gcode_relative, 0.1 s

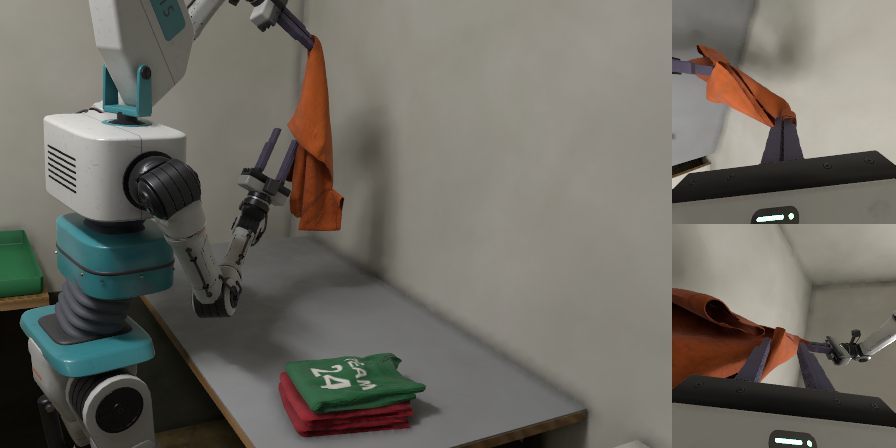R 531 79 451, 52 16 84, -86 14 50, 51. L 572 57 697, 80 -13 -59, 58 41 70, 3. Base. Camera -509 -1384 725, 62 74 -27, 78 -63 8

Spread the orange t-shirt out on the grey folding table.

T1 G91 G1 X4.0 Y1.4 Z5.3
T2 G91 G1 X0.0 Y0.0 Z0.0 A0.0 B0.0 C0.0 S0.2
